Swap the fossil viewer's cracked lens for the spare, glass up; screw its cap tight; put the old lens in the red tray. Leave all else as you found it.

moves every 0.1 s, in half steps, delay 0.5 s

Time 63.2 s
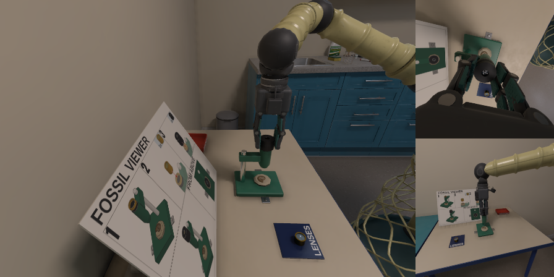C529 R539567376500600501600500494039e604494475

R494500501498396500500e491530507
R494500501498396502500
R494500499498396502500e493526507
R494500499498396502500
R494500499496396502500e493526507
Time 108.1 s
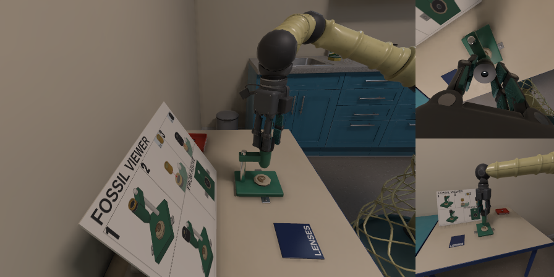C529 R539568377500600499585501553039e601501479

R498500500502606496500e508474483
R498500500502606496500
R498500500502604496500e512470481
R498500500500606496500e512474483
R498500500500606498500e514470480
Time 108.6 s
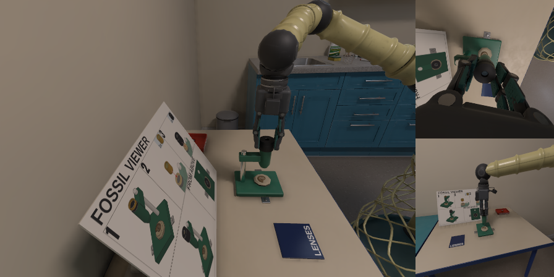C529 R539568377499600499590501456039e604493476

R498500502500604498500
R498500502500606498500e516466476
R498500502500606498500
R498500502502606500500e519464470
R498500502502592500500
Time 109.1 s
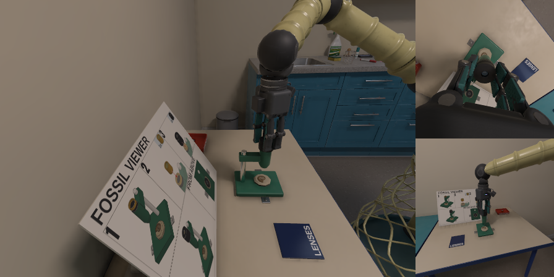C529 R539568377499600500511500401039e608484471

R496500502502574500500
R498500502500548500500e510484485
hold
hold
R498500502502528500500
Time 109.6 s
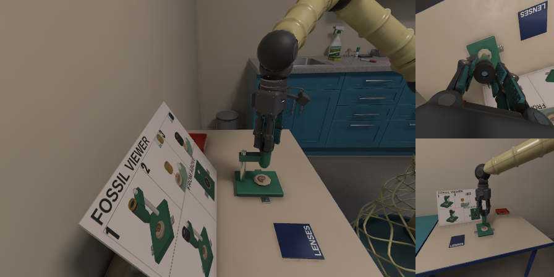C529 R539568376500600500425500434040e613474463

R498500502502552500500
R500500500502540500500e509486487
hold
R498500502
R498500502500504500500
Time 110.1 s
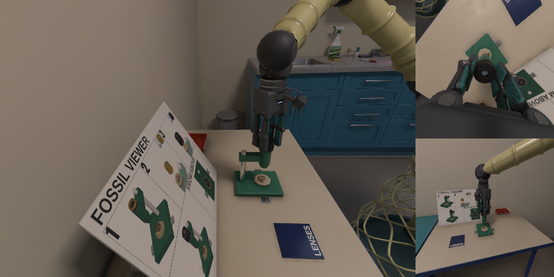C529 R539568376500600499412500453039e614473462

R498500502500504500520
hold
hold
hold
R502494498
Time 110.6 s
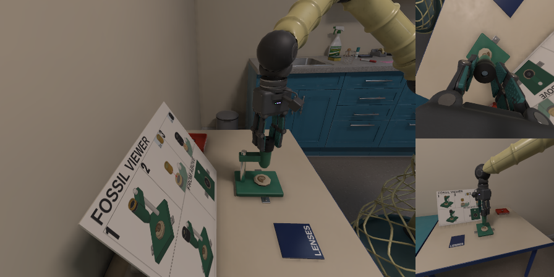C529 R539568376500600500404500472039e616470459

R504462500498498502500
R508430503497494508519
R525428509494480523500e549452547
R540448516490466537530e564448576
R546462519491462543500e575444581
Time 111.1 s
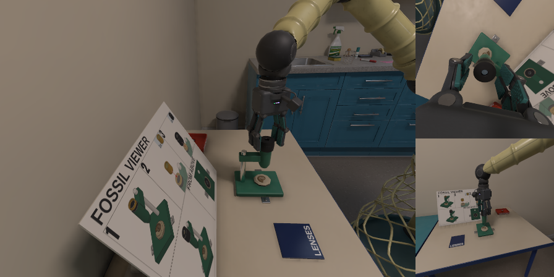C529 R538568377500600500404500474060e616470459

R548466519493462547522e580446572
R550466517497460549500e587444559
R546468517499464546500e585448541
R529480511499480528500
hold
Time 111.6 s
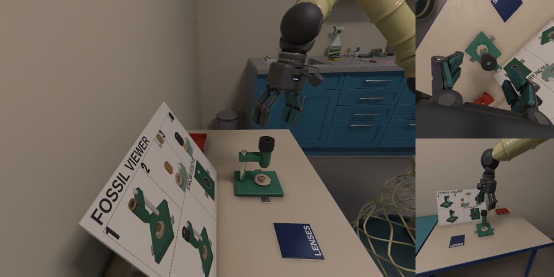C529 R546552380476597491415475454096e631457473

hold
hold
hold
hold
hold
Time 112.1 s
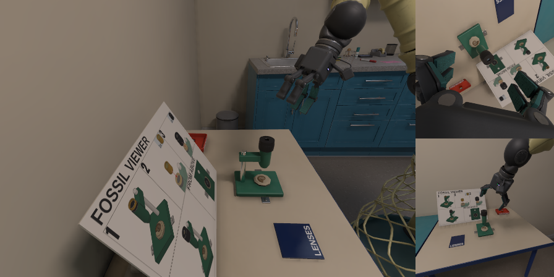C529 R555546383450584480441450437112e647446482

hold
hold
hold
hold
hold
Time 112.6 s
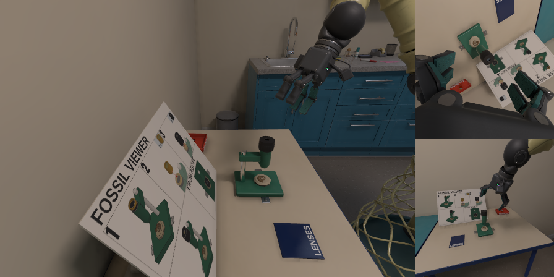C529 R555546383451585481440451437112e647446482

hold
hold
hold
hold
hold
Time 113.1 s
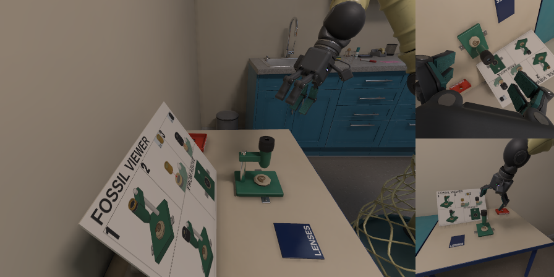C529 R555546383451585481440451437112e647447482

hold
hold
